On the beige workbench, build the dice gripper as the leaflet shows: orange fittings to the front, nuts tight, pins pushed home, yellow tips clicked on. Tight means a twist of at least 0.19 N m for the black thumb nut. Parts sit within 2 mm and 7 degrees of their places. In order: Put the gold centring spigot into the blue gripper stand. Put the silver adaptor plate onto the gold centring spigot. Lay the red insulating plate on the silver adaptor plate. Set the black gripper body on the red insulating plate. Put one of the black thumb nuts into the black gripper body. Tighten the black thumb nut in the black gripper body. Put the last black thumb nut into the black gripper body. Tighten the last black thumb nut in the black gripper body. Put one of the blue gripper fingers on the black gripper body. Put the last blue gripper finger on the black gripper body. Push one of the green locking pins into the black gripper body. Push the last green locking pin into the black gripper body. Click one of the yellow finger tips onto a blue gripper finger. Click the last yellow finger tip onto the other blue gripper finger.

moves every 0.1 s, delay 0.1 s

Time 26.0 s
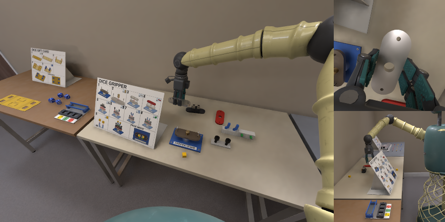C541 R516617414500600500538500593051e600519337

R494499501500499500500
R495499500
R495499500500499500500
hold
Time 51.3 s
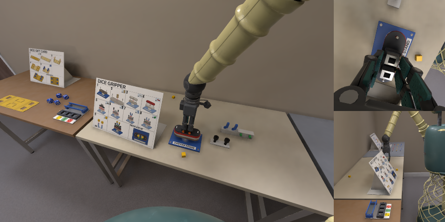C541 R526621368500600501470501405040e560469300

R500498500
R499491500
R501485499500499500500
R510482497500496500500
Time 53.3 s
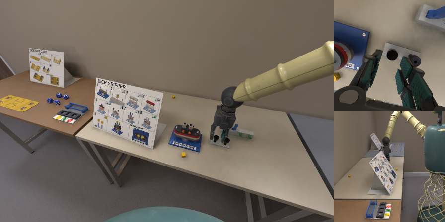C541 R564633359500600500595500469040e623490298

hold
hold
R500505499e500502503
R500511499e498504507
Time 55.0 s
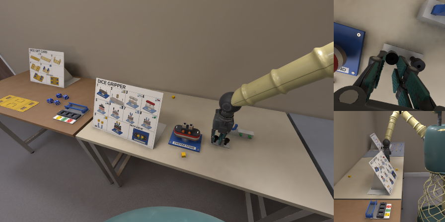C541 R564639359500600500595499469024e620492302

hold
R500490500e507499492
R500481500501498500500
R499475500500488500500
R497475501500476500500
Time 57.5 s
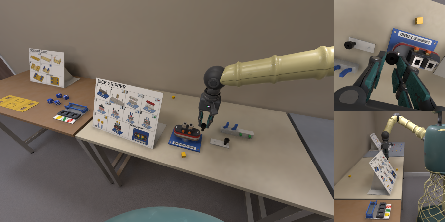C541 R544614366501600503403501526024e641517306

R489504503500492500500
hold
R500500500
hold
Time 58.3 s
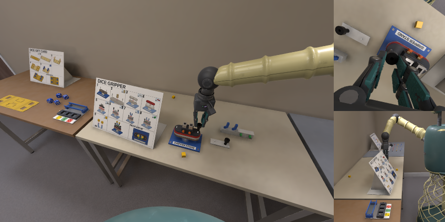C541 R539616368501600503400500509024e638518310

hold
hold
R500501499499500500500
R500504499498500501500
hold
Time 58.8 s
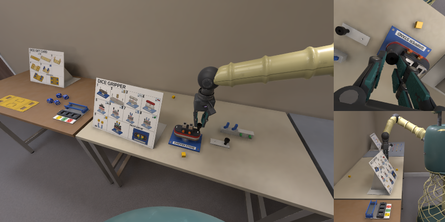C541 R539616367501600503400500510024e638518310

R500503500
R499503499
R499505499
R500505500
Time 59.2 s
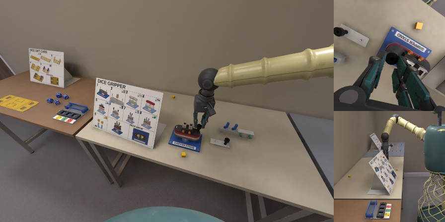C541 R539617367500600501400500510024e638519311

R500507500
R500507500
hold
R499500500
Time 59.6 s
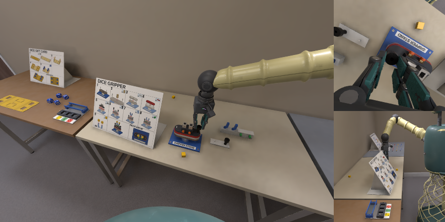C541 R539619367500600501400500509024e638519311

hold
hold
hold
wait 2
R502500499500522500505
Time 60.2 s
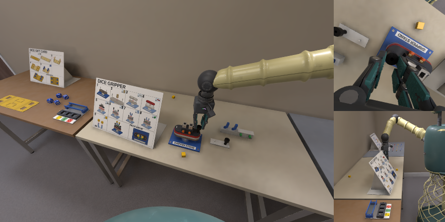C541 R539619367500600501400500509024e638519311

R505500498500545500500e495485493
R506500496500553499500e494482492
R505500495500554499500e492481493
R504500493500554499500e490480493
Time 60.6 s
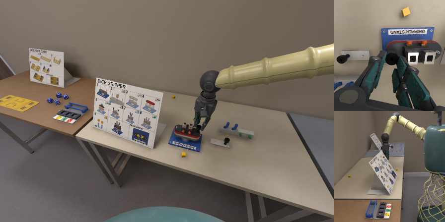C541 R542619366500600502425499567024e636514309

R503500493499553499500e488479493
R501500492499553499500e486478494
R500500492499553499500e484477494
R498500492499553500500e481475494
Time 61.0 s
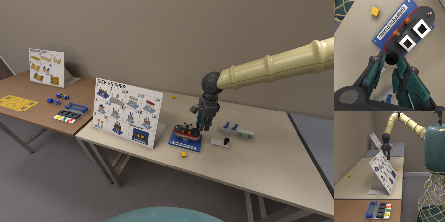C541 R543619364501600502497499600024e632506305

R497500492499554500500e478475494
R495500492499554500500e475474495
R494500493500554500500e471473495
R493500494500555500500e466472495
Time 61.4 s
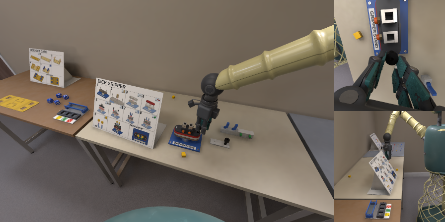C541 R542619361501600501571499570024e623494302

R491500495499557500500e461471495
R491500497499558500500e455471495
R490500498500558499500e451471495
R491500500500556499500
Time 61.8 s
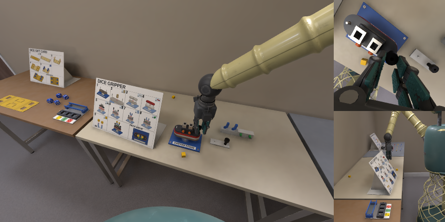C541 R539619359500600500600500492024e606482300

R494500500500536500500
R497500499500513500500
hold
hold
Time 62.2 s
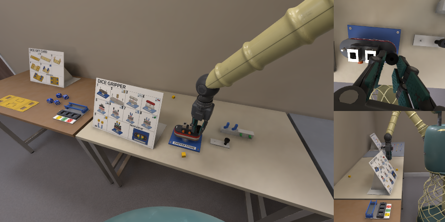C541 R537619360501600501587500450024e591474298

R500500500500500500500
hold
hold
hold
R500500500500500500510
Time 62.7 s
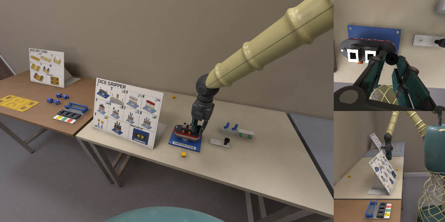C541 R537619360501600501586500450024e591474298

R500500500500500500505
hold
hold
R500499499500492500500
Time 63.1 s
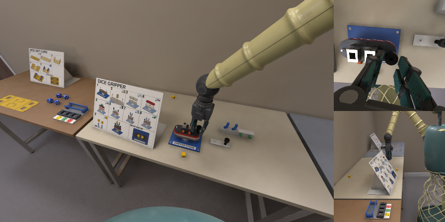C541 R537620360501600501586500450030e591474298

R503499497499470500500
R506500497499450500500e547524506
R509501499499442501500e553531507
R509501501500442501500e549532506
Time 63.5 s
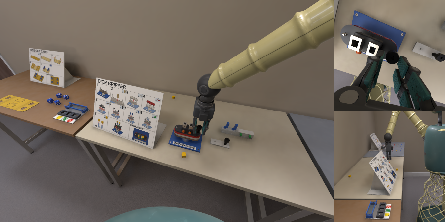C541 R539619359501600500599499489029e603479300

R507500502500443500500e543531505
R506499504500444500500e536531506
R506500506500445500500e531529506
R504501507500446500500e526528507
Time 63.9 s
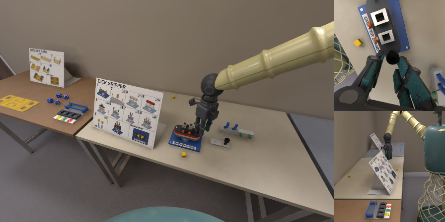C541 R542619360501600500573499569029e622493302

R502500507500447500500e522527507
R500499508500447500500e518525507
R499500508500447500500e515523508
R498501507499447500500e512522509
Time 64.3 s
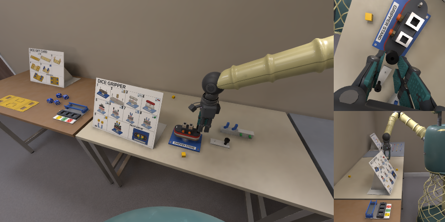C541 R543619363501600500500500600029e632505305

R496500507500447500500e509520509
R494500506500447500500e508519509
R493500505500447500500e506518509
R493501504499447501500e505517509
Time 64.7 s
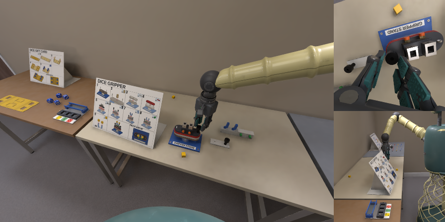C541 R542619366501600500428501569029e636514309

R493500503499452500500e504515508
R495499501500471500500e502509505
R498500500e501503501
Re501500499
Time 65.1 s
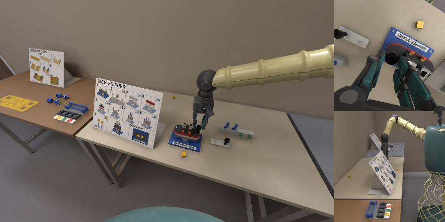C541 R539619367501600500401501511029e637520312

hold
R500500500500500500500
R499500500500500500491
R501500499500514500500
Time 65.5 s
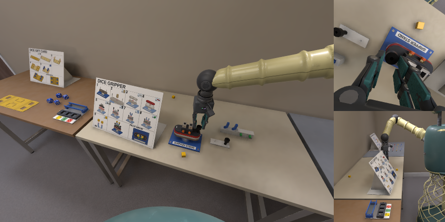C541 R539619368501600500401501510029e637520312

R504499498501536500500
R506499497501549500500e497485492
R506500495500553500495e497485492
R505500494500554500500e493482492
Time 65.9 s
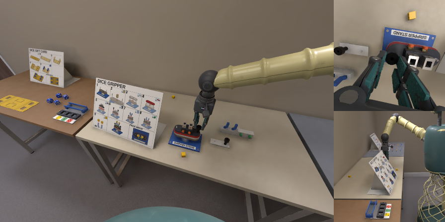C541 R541619367501600501415500552024e637516310

R503499493499553499500e490480492
R502499493499553499500e488479493
R500499492500553499500e486477493
R499499492500553499500e483476493
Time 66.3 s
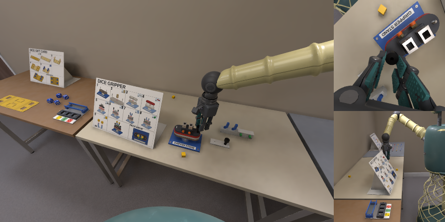C541 R543619364500600500479500598024e633508306

R497499492499553500500e480475493
R496499493499554500500e478474494
R495499493500554500500e474473494
R493499494500555500500e469471494
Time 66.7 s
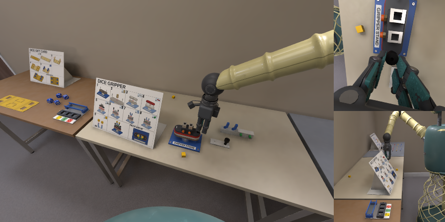C541 R542620361501600500557499582024e625497303

R492499495500556500500e463470494
R492499497500557500500e458470495
R491499498500558500500e454471495
R491499500500559500500e449472494
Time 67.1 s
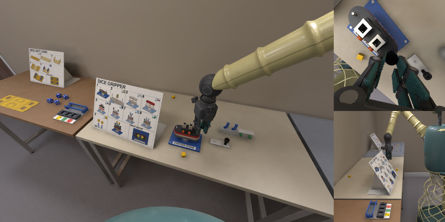C541 R539620360501600501599499512024e609484300

R493499501500546500500e459480495
R496499500500522499500
hold
R499499499
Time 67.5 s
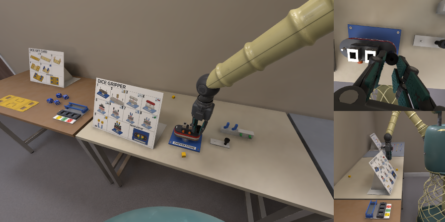C541 R537619360501600501587500450024e593475298

hold
R499499499499499500510
R499499499500499500506
hold
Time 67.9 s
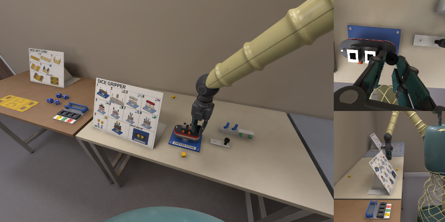C541 R537619360501600500587499450026e593475299

hold
R501500499499486500500
R505500498499463500500e536518504
R509500498500447501500e550527505
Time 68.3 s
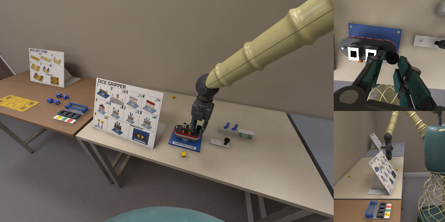C541 R538619359501600500594499465030e600478299

R510500500500442501500e551531505
R508500502500442500500e545532506
R507501503500443500500e539532506
R506500504500444500500e534530506
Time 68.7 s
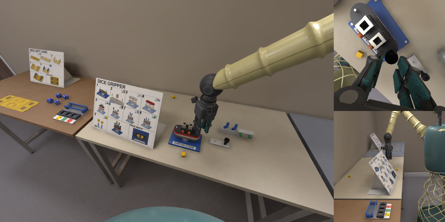C541 R541619360501600500592499539030e616488301

R506500506500446500500e528529507
R504500507500447500500e523527507
R501500507500447500500e519526507
R500500507500447500500e516525508
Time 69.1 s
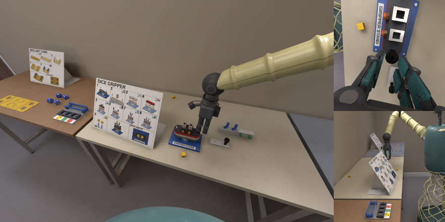C541 R543619362501600500534499594030e629501304

R499501508500447500500e513523509
R497501508500447500500e510521509
R495500507500447500500e508520509
R494499505500446500500e507519509
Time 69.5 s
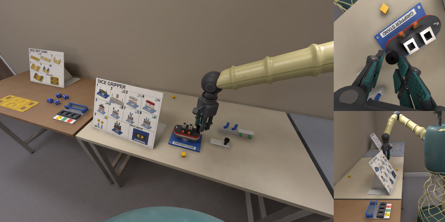C541 R543620365501600500455500589030e635511307

R493500504500446500500e505517509
R492501503500447500500e503516509
R493500502500457500500e502513507
R496500501500478500500
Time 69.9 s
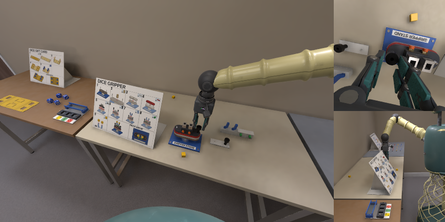C541 R540620367501600501402501521030e637520312

hold
R500500500
hold
hold
hold
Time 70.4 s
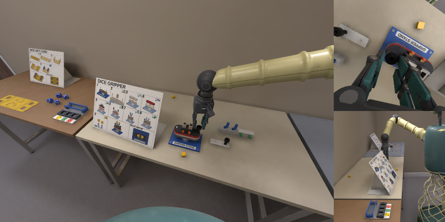C541 R539619368501600501401501510030e637520312

R500500500
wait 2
R503500499500522500490
R506500498500545500500e498487493
R506499496500553500500e497485492
R506499495500553500500e496483491
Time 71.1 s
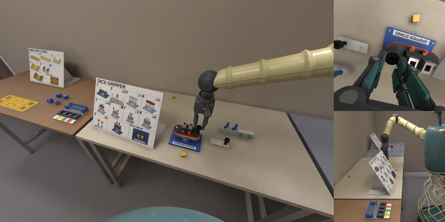C541 R541620367501600501409501542024e637518311

R504499494500553499500e493481491
R503499493500553499500e491480492
R502499492500553500500e488478492
R500499492499553500500e486477493
